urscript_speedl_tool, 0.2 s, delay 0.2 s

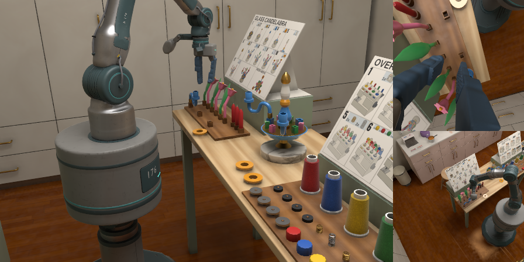R 3 402 1613, -2 100 -2, -93 -1 36, 29. Base. Camera 1330, -2 36 93, 100 5 0

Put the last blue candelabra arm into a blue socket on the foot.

speedl(in_tool([-0.175, 0.089, 0.054, 0.01, -0.02, -1.06]), a=5)
rq_move(173)
set_base([0.000, 0.000, 0.00])
